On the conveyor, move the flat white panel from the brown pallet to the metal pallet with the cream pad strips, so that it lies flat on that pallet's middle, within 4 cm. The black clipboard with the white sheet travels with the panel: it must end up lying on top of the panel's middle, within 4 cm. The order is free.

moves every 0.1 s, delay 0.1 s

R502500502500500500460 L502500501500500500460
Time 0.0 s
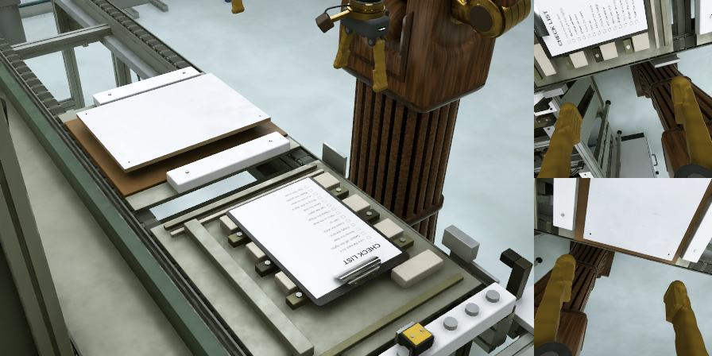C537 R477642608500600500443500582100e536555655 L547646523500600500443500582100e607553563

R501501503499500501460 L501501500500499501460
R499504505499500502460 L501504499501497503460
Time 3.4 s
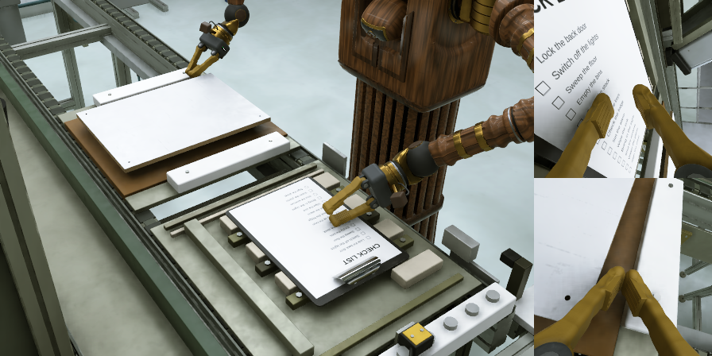C537 R446710651440562450436500577000e491605707 L534707493415542469460409486024e640635497

hold
hold
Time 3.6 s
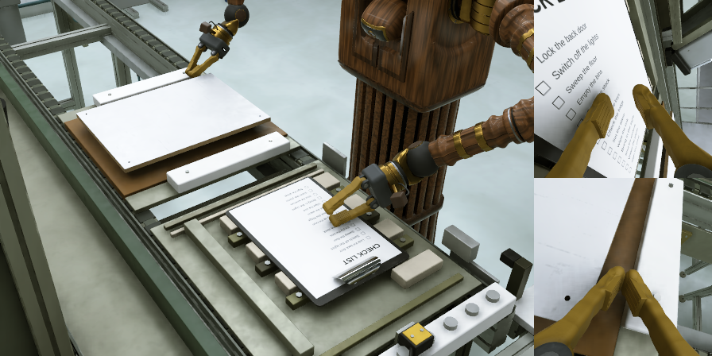C537 R446710651440562450436500577000e491605707 L534707493415542469461409486024e640635497

hold
R501498502
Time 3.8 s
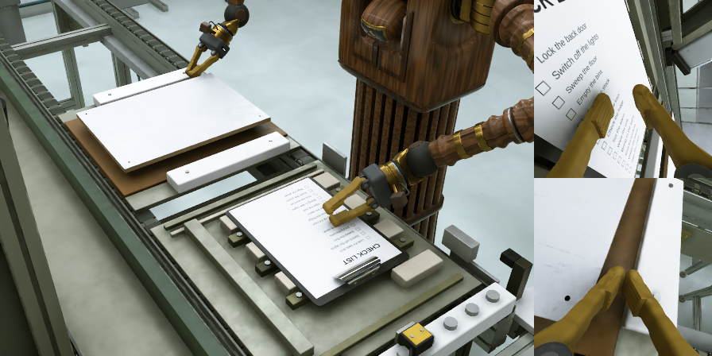C537 R446710651440562450436500577000e491605707 L534707493415542469461409486024e640635497

R502497502
hold
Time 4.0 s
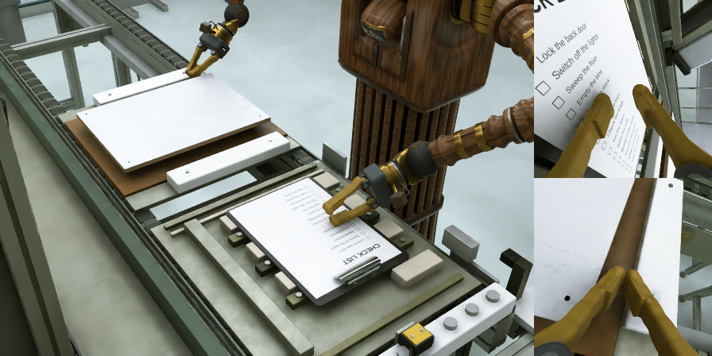C537 R446710651440562450436500577000e491605707 L534707493415542469461409486024e640635497

R501498502500500500500
hold
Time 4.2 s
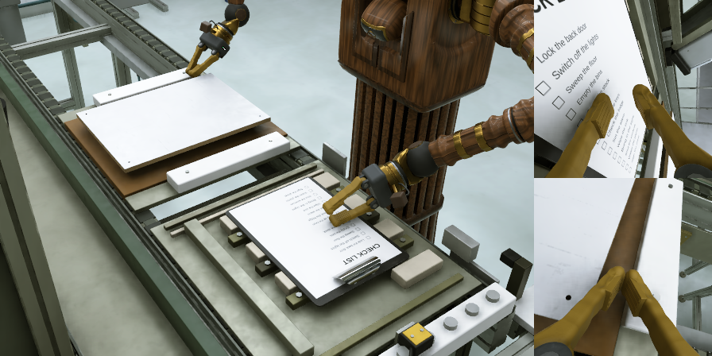C537 R447709651440562450436500577000e492604707 L534707493415542469461409486024e640635497

hold
hold
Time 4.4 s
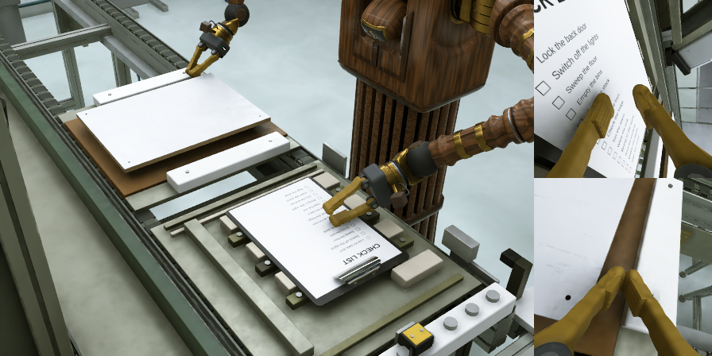C537 R446709651440562450436500577000e492604707 L534707493415542469461409486024e640635497

R497498500501501499500 L503502502
R492498496503501496500 L506502504
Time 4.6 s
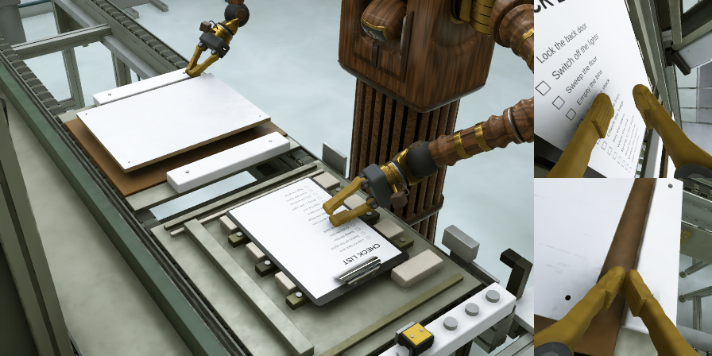C537 R446709651440562450436500577000e492604707 L534707493415542469461409486024e640635497

R483497490506502493500 L512503508
R476496485508503489500 L518503512
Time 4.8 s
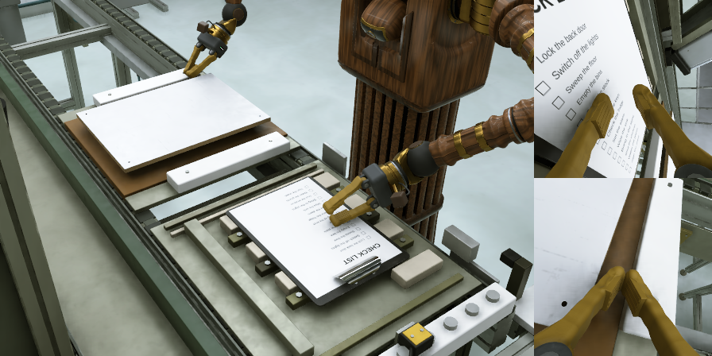C537 R444709650441565452437500577000e491602704 L535707494415542469461409486025e641635497

R469494480511504486500 L523503515
R464494476512505484500 L526503518
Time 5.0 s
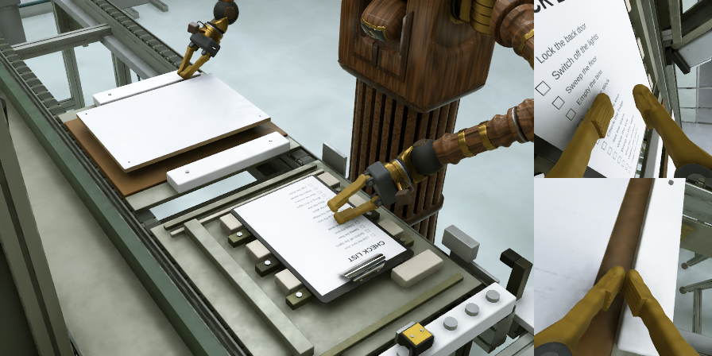C537 R440709647444570456438500578000e490600700 L537707496415542469461409486025e643636497

R462494473513506483500 L529503520
R462496472513506483500 L529503520
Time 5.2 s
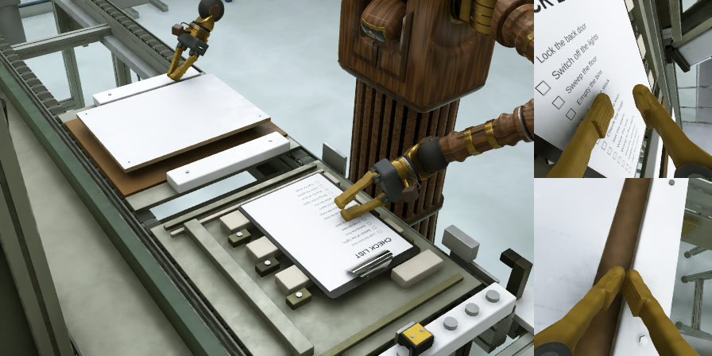C537 R433708643450578463440500580000e489597691 L541707499415542468461409486024e646636498

R462497471512506483500 L527503518
R463500471511506483500 L524504516
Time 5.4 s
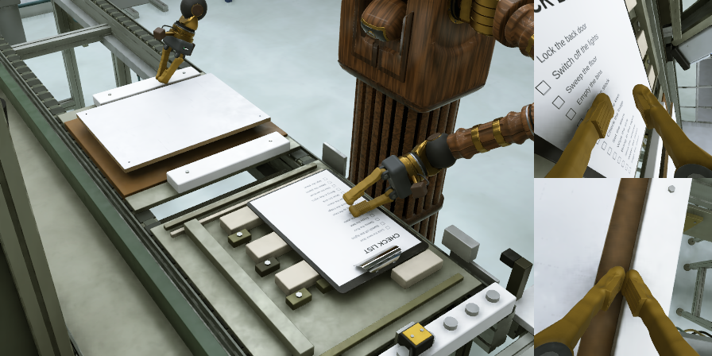C537 R426708638458586471443500582000e488595680 L546707502415541468461409486025e649636499

R466501473510505484500 L518504513
R471501476509505486500 L514504509
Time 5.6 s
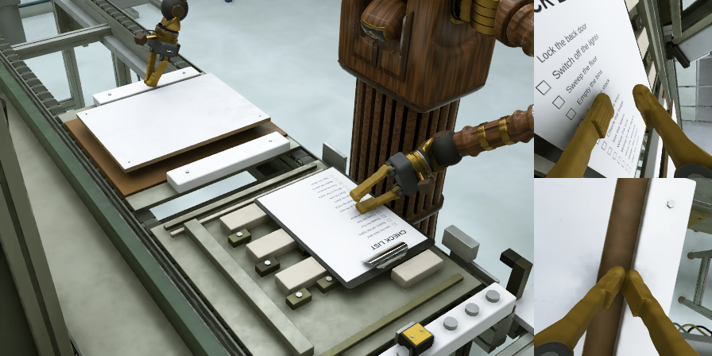C537 R419708633466591478446501584000e487598672 L549707504415541468461409486024e653636499

R479500482507504490500 L509504506
R488500488505503493500
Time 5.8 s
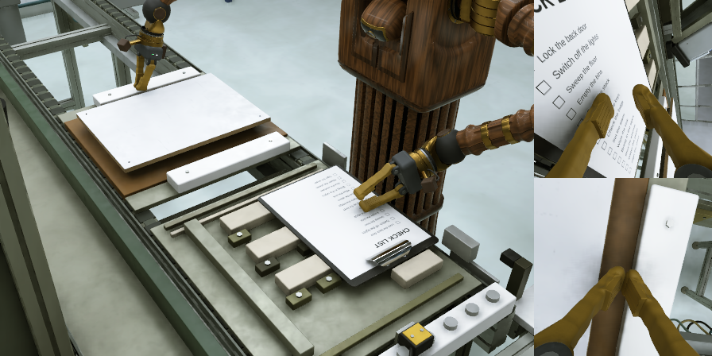C537 R414709628474595484449501586000e485604665 L551707505415541468461409486024e654636500

R495499495
hold
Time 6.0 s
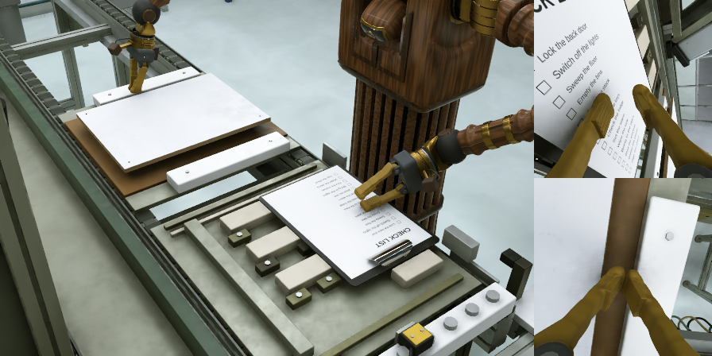C537 R411709626478597487450500587000e484610660 L551707505414541468461409486024e655636500

hold
hold
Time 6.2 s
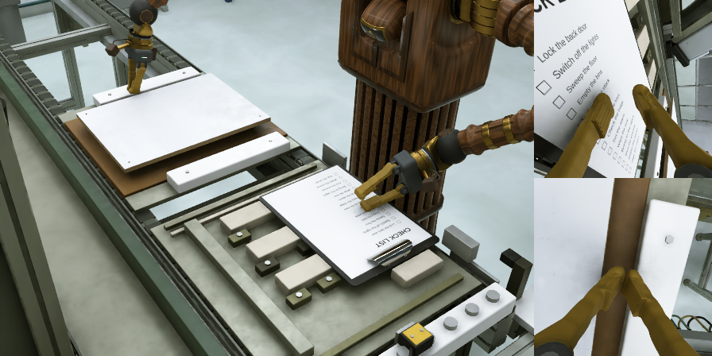C537 R411709626478597487450500587000e484611660 L551707505414541468461409486024e655636500

R504499500 L504499502
R506499499 L504495503
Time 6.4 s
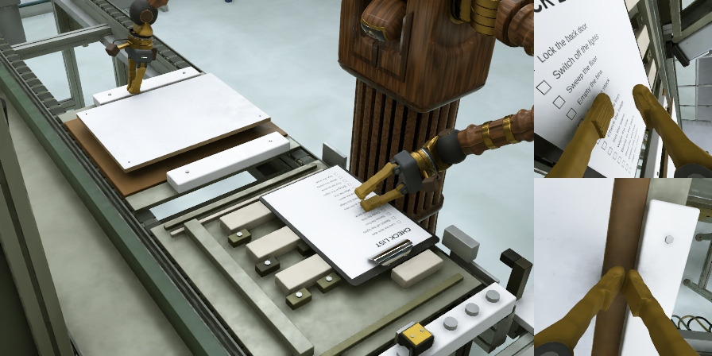C537 R411709626478597487450500587000e484610660 L551707506415541469461409486024e655636500

R510499496 L506493503
R513498494 L509492503499501501500
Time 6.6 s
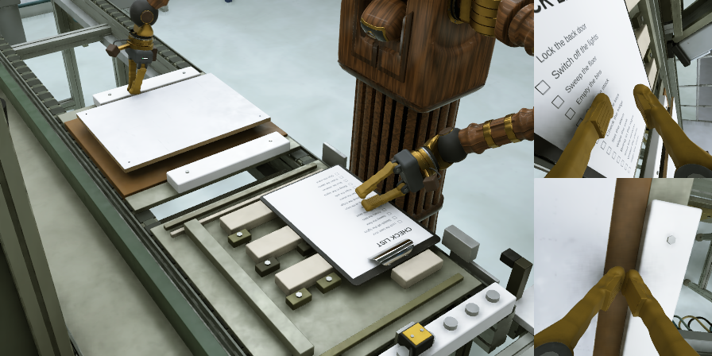C537 R411709625478597487450500587000e484610659 L552706506415542469461409485026e656636500

R516498492 L518493506498500504500
R518499491 L530495509497500507500
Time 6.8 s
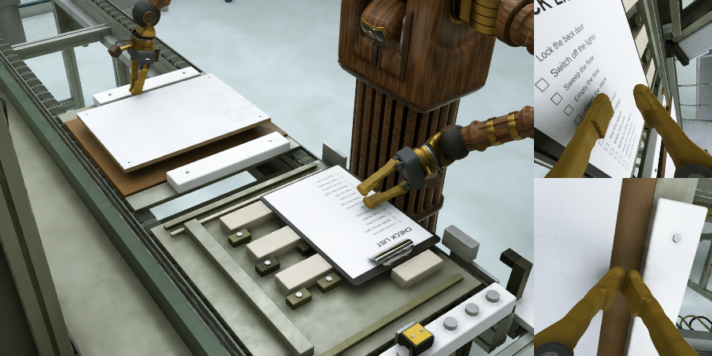C537 R414709624477597487450500587000e485608658 L554705507414541469462409487026e659636502

R521499491 L542497512497500511500
R521499491 L550500513496501512500
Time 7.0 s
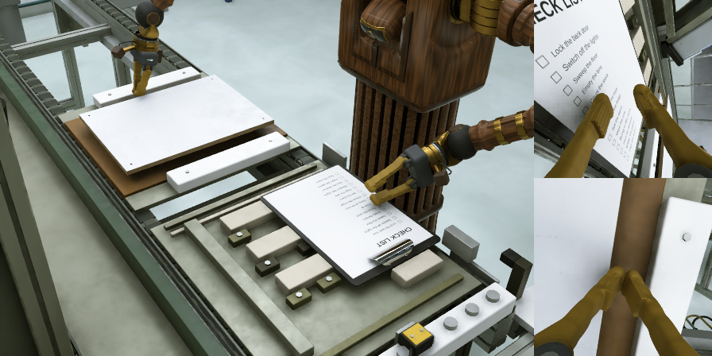C537 R416709622477597487450500587000e486606657 L560704508412535468467406488026e665636504

R521499491 L549504514495501513500
R521499491 L543510513495501513500
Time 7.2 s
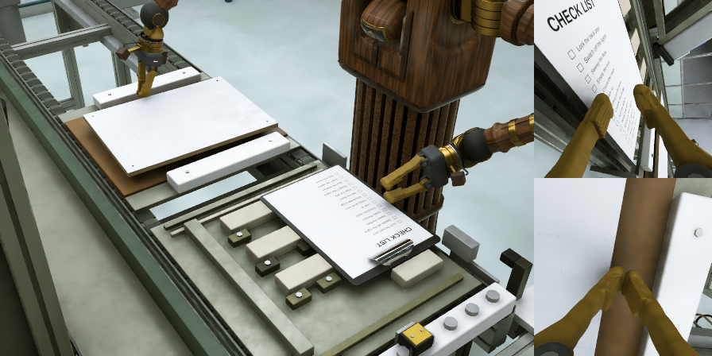C537 R419709621477597487450500587000e486605656 L567704510410530467472405490026e668636506

R520499490 L529516509496500512500
R520499490 L516520505497500510500
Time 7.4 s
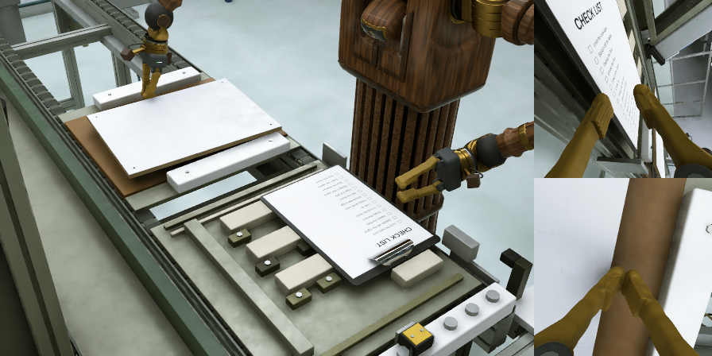C537 R423709619477597487450500587000e488602654 L575707512408520467481402494026e669638507

R520499490 L502518499498500508500
R520499491 L492515494498500505500
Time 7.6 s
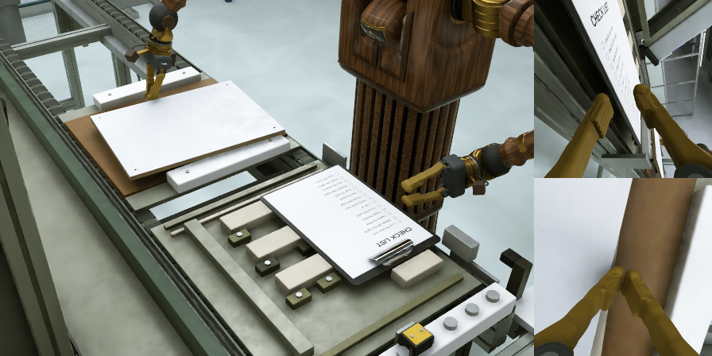C537 R425709617477597487450500587000e488601653 L576709513407516466485401495026e666639505

R519499492 L484508489499500503500
R517499493 L481504487
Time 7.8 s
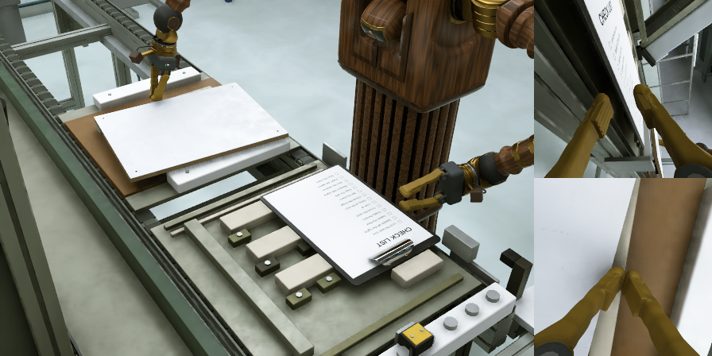C537 R429709615477597487450500587000e490599650 L573712511407513466488401496026e659643502

R514499495 L481500486
R510499496 L483500488
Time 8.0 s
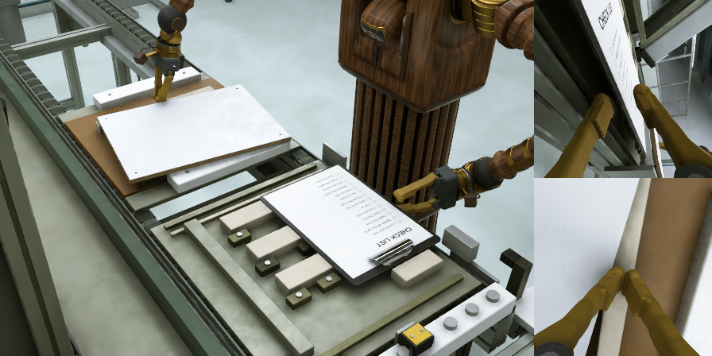C537 R431709614477597487450500587000e491598649 L569712508407512466489401496026e656643502

L487499491
L491500494
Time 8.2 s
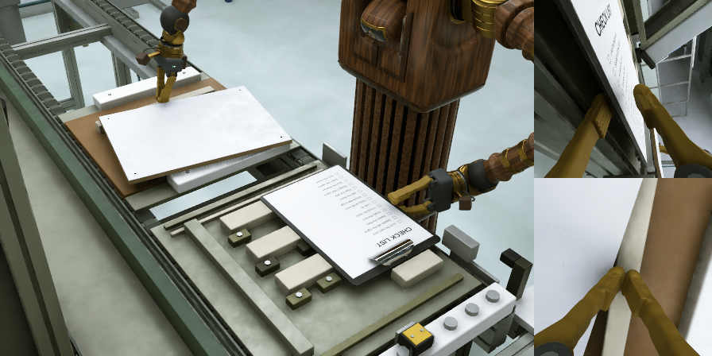C537 R432709613477597487450500587000e492597649 L567712507407512466489401496026e656643501

hold
hold
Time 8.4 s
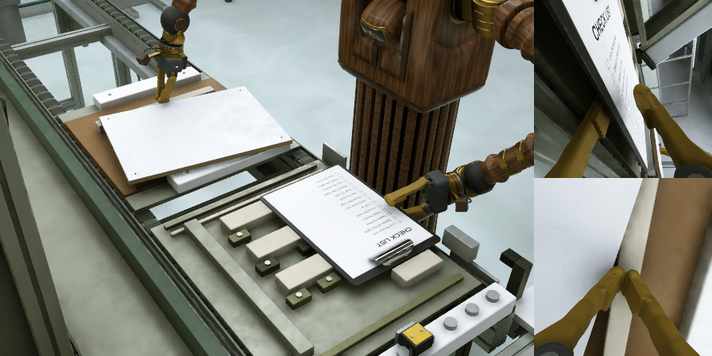C537 R432709613477597487450500587000e492597648 L565712506407512466488401496026e654643501

hold
hold
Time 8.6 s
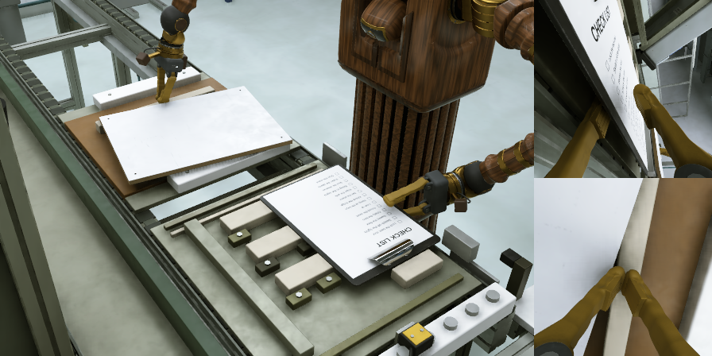C537 R432709613477597487450500587000e492597648 L565712505407512466488401496026e654643501

hold
hold
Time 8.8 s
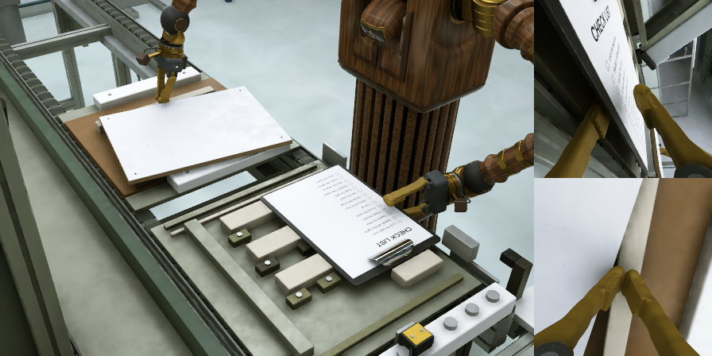C537 R432709613477597487450500587000e492597648 L565712505407512466488401496026e654643501

L503500501
hold
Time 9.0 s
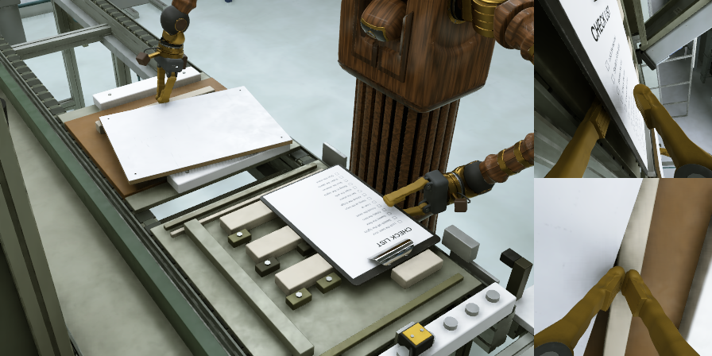C537 R432709613477597487450500587000e492597648 L565712505407512466488401496026e654643501

hold
hold
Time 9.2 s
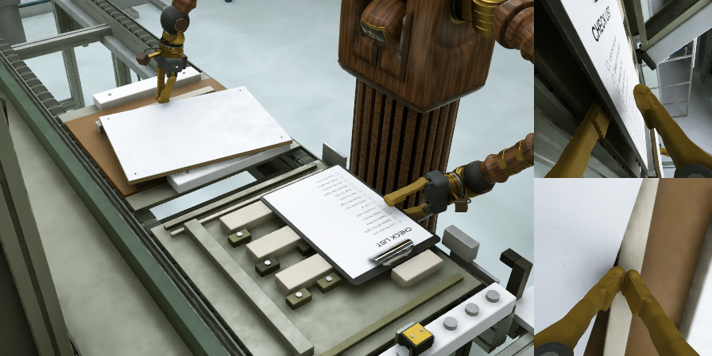C537 R432709613477597487450500587000e492597648 L566712506407512466488401496026e654643501

R502496502 L502501501500500500474
R502492504
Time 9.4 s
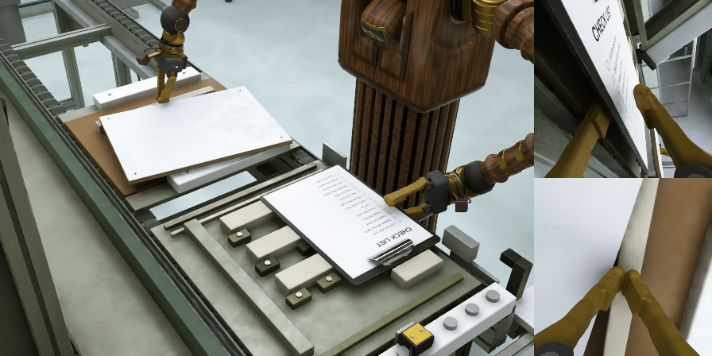C537 R432709613477597487450500587000e492597648 L566712506407512466488401496025e654643501

R502483509501499499500 L501498501499500501500
R503475515 L500491501499500502500
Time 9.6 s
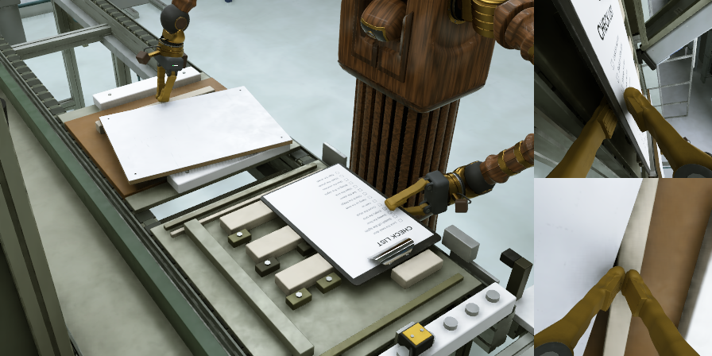C537 R432708614478597487450500587000e492597649 L566713506407513466488401495004e654643501

R506465522502499497500 L497480502498501504500e499499500
R511459527503498496500 L493471505498501506500
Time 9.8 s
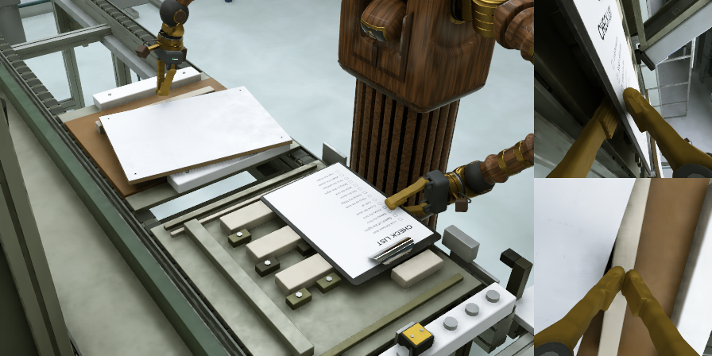C537 R433702617479597488450500586000e493592652 L565710506407510466490401496003e655643501

R516455530504498494500 L486462510497500507500
R519453533504497493500 L479457517497500507500
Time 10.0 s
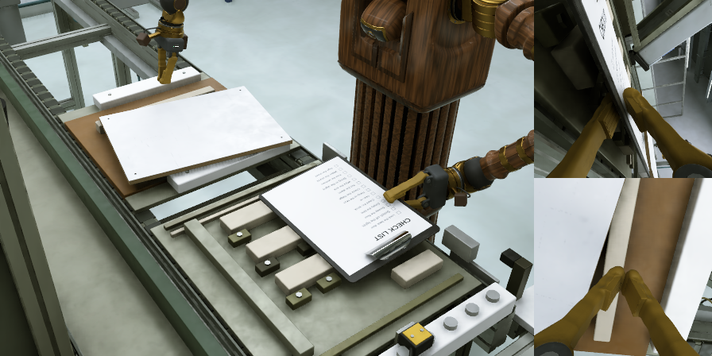C537 R434696621481598489449500586000e494589654 L564706506406508466493400497003e656642501

R520452535505497493500 L470456525497501506500
R521452535505497493500 L463459531498502506500
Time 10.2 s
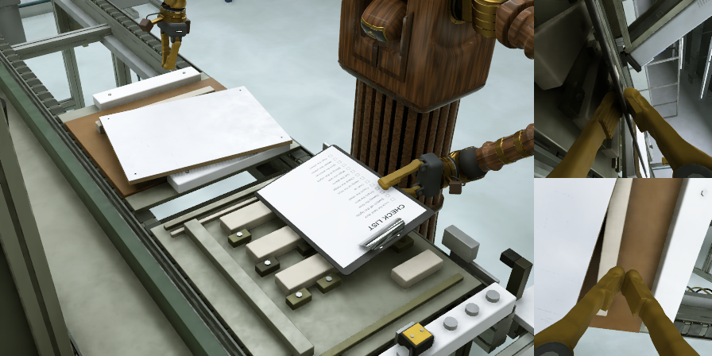C537 R438686627486599491447500585000e499579662 L558697510406503466497400499004e656641501

R522452535505497492500 L458467537
R522452534505497492500 L454474540499502502500
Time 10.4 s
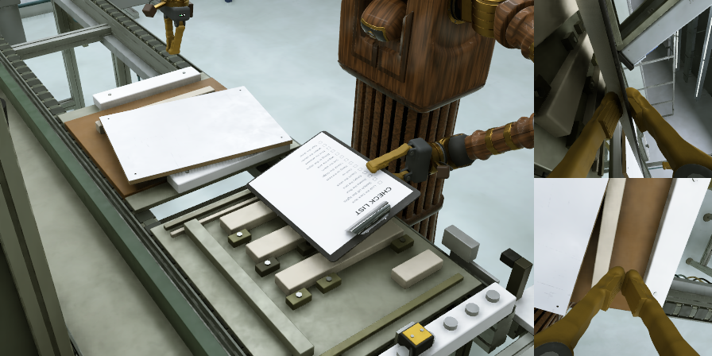C537 R441680632489599493446500584000e501576664 L553692514406501466499400500004e654641500

R520454533505498492500 L451484544500503499500e431513493
R518459530505498493500 L449490546500505498500
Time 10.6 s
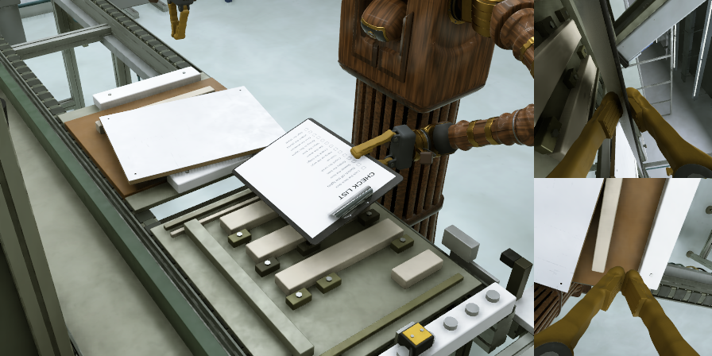C537 R445670639495600496444500583000e507569671 L542688523406501467499400500004e639643498

R514468524504498495500 L449494547501505498500
R511477517503499496500 L449495547501505498500
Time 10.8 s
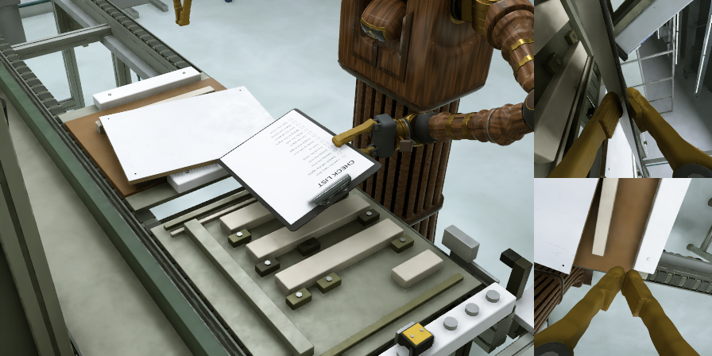C537 R447664643498600499443500582000e510566674 L533687530405503470497400500004e628646498

L448495548501504498500
L448495548501505498500
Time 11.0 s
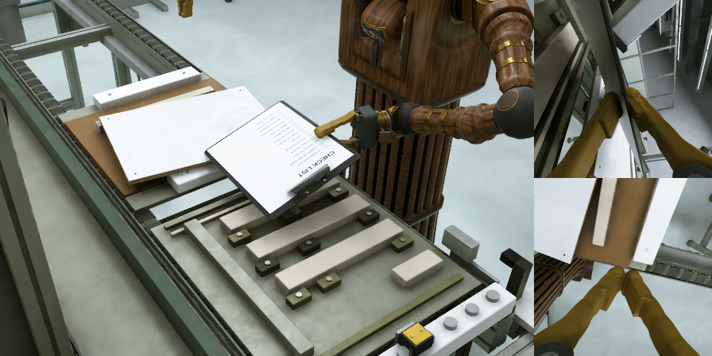C537 R448662645499600499443500582000e511566675 L526686536404505471496400499004e621647498

R502498503 L448495547500505498500
L448495546500505498500e440504525
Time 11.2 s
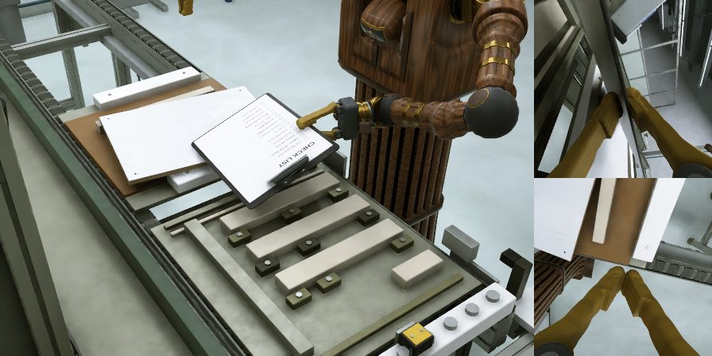C537 R448661645500600500443500582000e511565675 L514685546404507474493400498004e603649503

L447495545500504498500
L447495546500504498500
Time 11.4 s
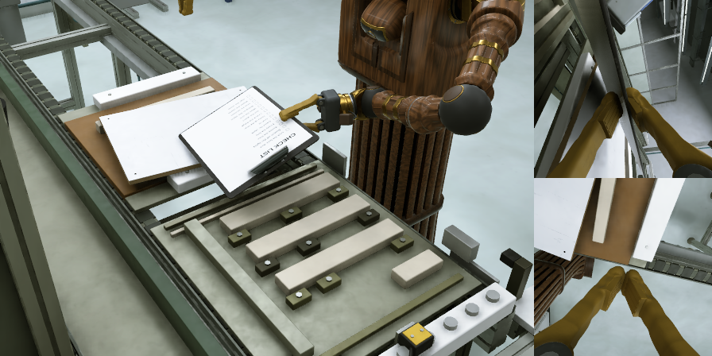C537 R448661645500600500443500582000e511565675 L505685553403508476492400498004e593650508

L447495545501504498500
L448496545501504498500
